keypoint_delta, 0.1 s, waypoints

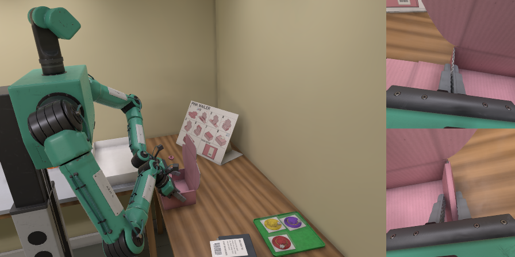R -90 764 1084, 60 78 16, 26 0 -96, 21. L -121 759 1287, 81 55 21, 26 -1 -97, 2. Base. Camera 807, -2 37 93, 100 5 0

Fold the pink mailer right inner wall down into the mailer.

R501504500503501484496500510 L500504502499501502501502493 B500499500
